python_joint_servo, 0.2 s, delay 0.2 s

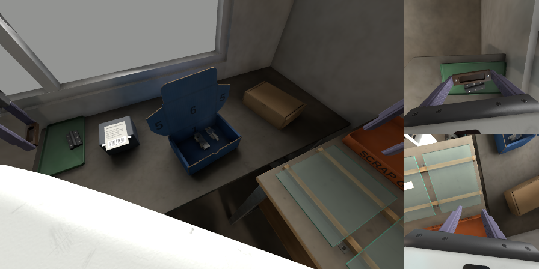R joints 102 62 -88 95 100 -97 -76, 475 -331 975, 4 9 -99, 93 35 7, 59. L joints 97 102 -100 78 89 -87 114, 269 691 852, 0 0 -100, 66 75 0, 112. Torso joints 311. Base. Head 17 53. Camera 141 22 1272, 58 18 -80, 30 -96 0
right.servo_j([1.773, 1.074, -1.536, 1.662, 1.743, -1.688, -1.321])
right.gripper.move(0.059)
left.servo_j([1.696, 1.783, -1.741, 1.353, 1.555, -1.519, 1.987])
left.gripper.move(0.112)
torso.move(0.311)
base.move(0.000, 0.000, 0.000)
head.move(0.300, 0.921)

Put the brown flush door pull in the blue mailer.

right.servo_j([1.775, 1.074, -1.535, 1.661, 1.745, -1.690, -1.322])
left.servo_j([1.728, 1.791, -1.753, 1.378, 1.542, -1.537, 1.988])
left.gripper.move(0.102)
torso.move(0.310)
